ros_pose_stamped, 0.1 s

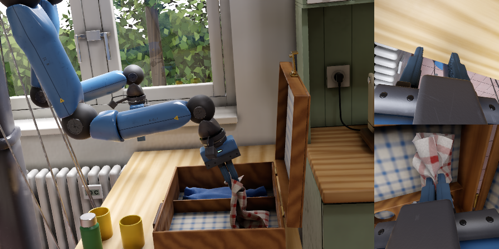R 561 -306 132, 32 -6 -95, 95 -7 32, 6. L 317 205 139, 1 0 -100, -3 -100 0, 44. Base. Camera 371 -1479 659, 7 96 -28, 99 -10 -10
right_pose: {position: {x: 0.5613, y: -0.3064, z: 0.1320}, orientation: {x: 0.725, y: 0.669, z: 0.095, w: 0.132}}
right_gripper: {position: 0.0064}
left_pose: {position: {x: 0.3167, y: 0.2050, z: 0.1389}, orientation: {x: 1.000, y: -0.016, z: 0.003, w: 0.001}}
left_gripper: {position: 0.0440}
base: {forward: 0.0000, left: 0.0000, turn_left: 0.000}

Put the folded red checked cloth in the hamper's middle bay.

right_pose: {position: {x: 0.5512, y: -0.3047, z: 0.1219}, orientation: {x: 0.728, y: 0.665, z: 0.094, w: 0.134}}
right_gripper: {position: 0.0054}
left_pose: {position: {x: 0.3166, y: 0.2048, z: 0.1391}, orientation: {x: 1.000, y: -0.016, z: 0.003, w: 0.001}}
